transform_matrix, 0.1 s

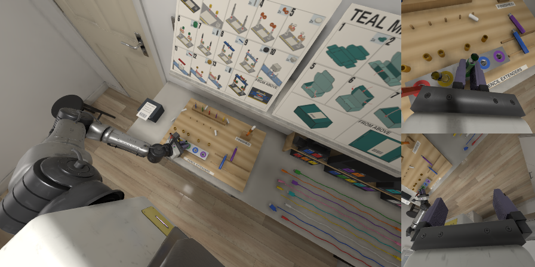R 300 -330 596, 0 0 -100, -39 -92 0, 94. L 322 229 91, 76 -32 -57, -38 -92 1, 13. Base. Head 37 69. Camera 205 34 812, 29 22 -93, 60 -80 0
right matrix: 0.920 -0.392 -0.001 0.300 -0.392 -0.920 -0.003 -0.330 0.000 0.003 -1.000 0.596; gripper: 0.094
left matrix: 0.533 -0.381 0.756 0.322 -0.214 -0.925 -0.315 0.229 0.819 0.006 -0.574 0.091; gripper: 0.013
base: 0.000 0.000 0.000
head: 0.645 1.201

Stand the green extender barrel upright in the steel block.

left matrix: 0.533 -0.381 0.755 0.322 -0.214 -0.924 -0.316 0.229 0.819 0.007 -0.574 0.085; gripper: 0.000
